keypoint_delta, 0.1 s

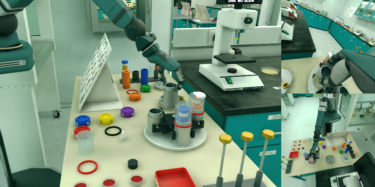R 115 322 857, 16 96 23, 81 0 -59, 39, tips 15 18 124, 21 72 125, 3 74 125. Base. Camera 485, 0 39 92, 100 0 0

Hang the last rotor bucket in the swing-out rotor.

R500500500511501491488501509t500519496i499489497m501492498 B500500500
